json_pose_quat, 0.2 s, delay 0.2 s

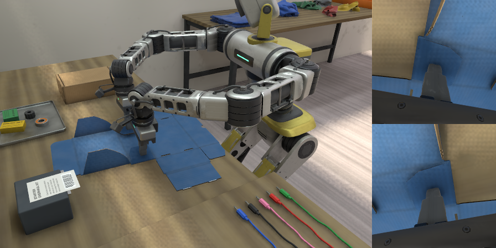R 513 -86 20, 0 14 -99, 0 -99 -14, 0. L 513 81 20, 0 -14 -99, 0 -99 14, 0. Base. Camera 731 882 607, -36 -78 -51, -91 41 1
{"right": {"position": [0.513, -0.086, 0.020], "rotation": [0.069, -0.998, -0.001, -0.002], "gripper": 0.000}, "left": {"position": [0.513, 0.081, 0.020], "rotation": [0.070, 0.998, 0.000, 0.000], "gripper": 0.000}, "base": [0.000, 0.000, 0.000]}

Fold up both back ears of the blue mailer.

{"right": {"position": [0.507, -0.127, 0.048], "rotation": [0.058, -0.998, 0.000, 0.002]}, "left": {"position": [0.508, 0.121, 0.048], "rotation": [0.059, 0.998, -0.001, -0.001]}}
